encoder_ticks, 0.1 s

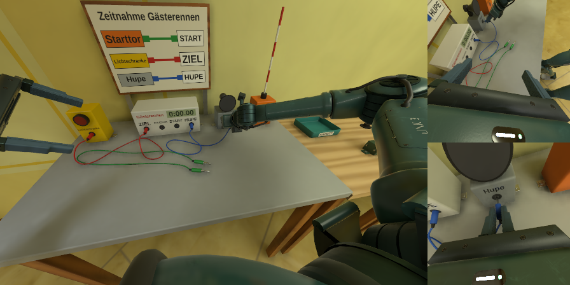R joints 107 55 -121 106 -141 54 87, 602 -309 56, 77 -15 -62, -20 -98 -1, 13. L joints 65 45 -26 105 -75 89 -49, 456 145 245, 18 -78 -61, -92 9 -38, 110. Torso joints 257. Base. Camera 109 -32 397, 72 -29 -62, -38 -93 0
3269,2679,670,3259,446,2662,3035,13,2787,2559,1748,3247,1193,3059,1491,110,257,0,0,2048

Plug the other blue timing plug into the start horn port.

3265,2671,674,3239,450,2650,3028,0,2786,2559,1748,3246,1193,3059,1490,110,257,0,0,2048
